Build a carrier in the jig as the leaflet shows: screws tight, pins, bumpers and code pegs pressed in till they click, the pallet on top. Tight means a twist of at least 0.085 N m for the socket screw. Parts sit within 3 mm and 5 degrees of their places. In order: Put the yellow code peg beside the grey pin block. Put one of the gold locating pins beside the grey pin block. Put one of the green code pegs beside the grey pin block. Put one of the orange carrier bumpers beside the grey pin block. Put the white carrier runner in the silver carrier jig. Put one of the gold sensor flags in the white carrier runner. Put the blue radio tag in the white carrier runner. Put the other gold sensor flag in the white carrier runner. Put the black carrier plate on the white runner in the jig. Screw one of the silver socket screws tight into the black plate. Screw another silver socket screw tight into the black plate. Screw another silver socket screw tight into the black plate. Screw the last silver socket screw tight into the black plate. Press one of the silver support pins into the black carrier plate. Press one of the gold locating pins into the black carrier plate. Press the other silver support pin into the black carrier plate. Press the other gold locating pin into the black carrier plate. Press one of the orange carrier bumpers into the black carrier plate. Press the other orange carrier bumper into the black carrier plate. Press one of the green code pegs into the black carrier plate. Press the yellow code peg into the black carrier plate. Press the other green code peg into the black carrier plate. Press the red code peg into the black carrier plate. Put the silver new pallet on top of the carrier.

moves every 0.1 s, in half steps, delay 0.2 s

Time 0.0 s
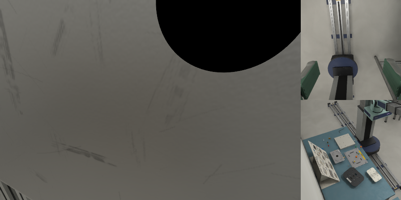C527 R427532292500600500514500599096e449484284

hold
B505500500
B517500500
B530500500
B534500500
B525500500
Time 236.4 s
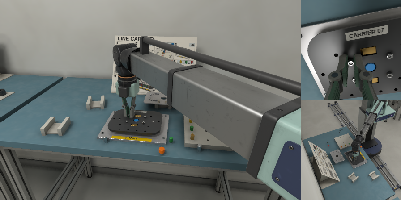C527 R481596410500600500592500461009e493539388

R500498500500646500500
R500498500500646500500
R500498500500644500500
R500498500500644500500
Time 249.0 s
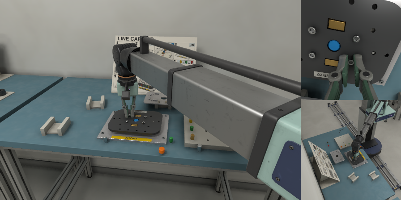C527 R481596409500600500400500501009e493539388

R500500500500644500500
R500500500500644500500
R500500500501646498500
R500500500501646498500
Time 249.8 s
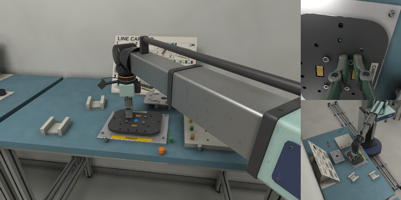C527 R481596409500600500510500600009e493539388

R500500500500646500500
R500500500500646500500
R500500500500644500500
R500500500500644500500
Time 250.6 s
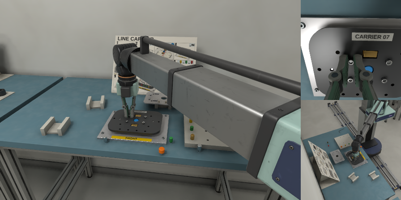C527 R481596410500600500598500481009e493539388

R500500500500646500500
R500500500500644500500
R500500500500644500500
R500500500500644500500
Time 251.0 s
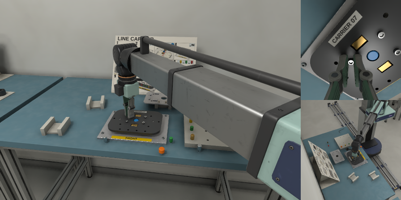C527 R481596410500600500551500414009e493539388

R500500500500646500500
R500498500500646500500
R500498500500638500500
R500498500500598500500
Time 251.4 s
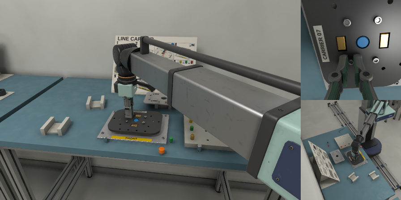C527 R481596409500600500471500404009e493539388

R500498500500554500500
hold
hold
hold
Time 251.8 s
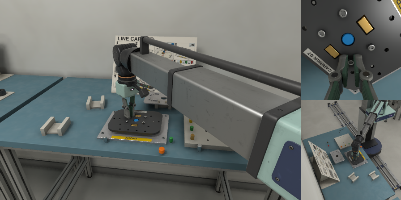C527 R481596409500600500426500432009e493539388

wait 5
R500496500500498500514
R500496500500490500508
R500498500500454500500
R500500500500412500500
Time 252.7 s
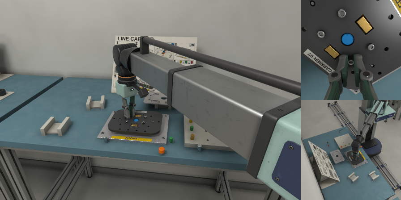C527 R481596409500600500426500433009e493539388

R500502500500380500500
R500500500500368500500
R500500500500366500500
R500500500500364500500
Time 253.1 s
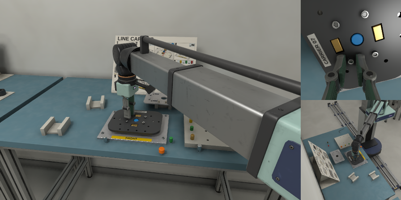C527 R481596409500600500457500410017e493539388

R500500500500364500500
R500500500500364500500
R500500500500364500500
R500500500500364500500
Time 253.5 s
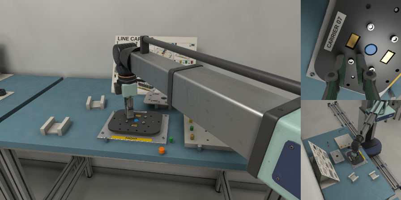C527 R481596409500600500533500406017e493539388

R500500500500364500500
R500500500500364500500
R500500500500362500500
R500500500500362500500
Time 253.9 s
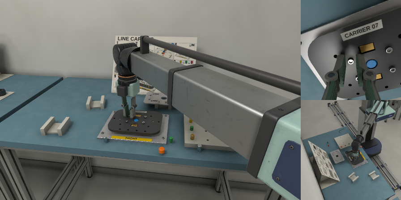C527 R481596409500600500594500465017e493539388

R500500500500364500500
R500500500500364500500
R500500500501364498500
R500500500501364498500
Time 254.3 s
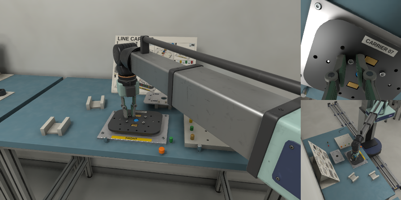C527 R481596409500600500594500533017e493539388

R500500500500364500500
R500500500500364500500
R500500500500364500500
R500500500500364500500
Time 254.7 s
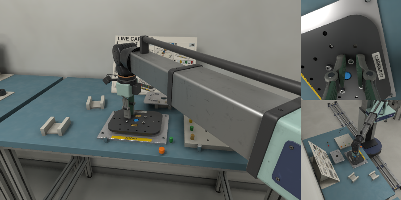C527 R481596409500600500535500594017e493539388

R500500500500364500500
R500500500500362500500
R500500500500362500500
R500500500500364500500
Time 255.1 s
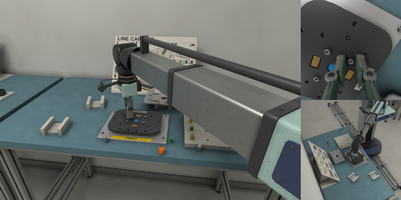C527 R481596410500600500458500591017e493539388

R500500500500364500500
R500500500500372500483
R500500500500408500500
R500500500500460500500
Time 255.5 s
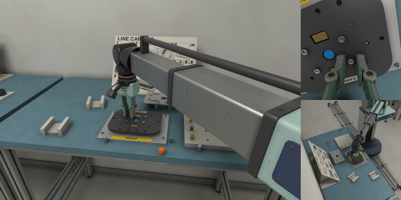C527 R481596410500600500406500534017e493539388

R500500500500528500500
R500500500500584500500
R500500500500618500500
R500500500500632500500
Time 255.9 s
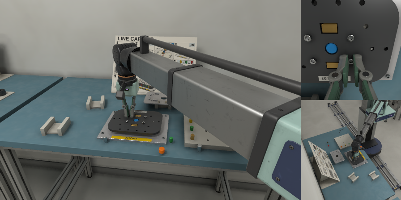C527 R481596410500600500401500517008e493539388

R500500500500636500500
R500500500500636500500
R500500500500636500500
R500500500500636500500
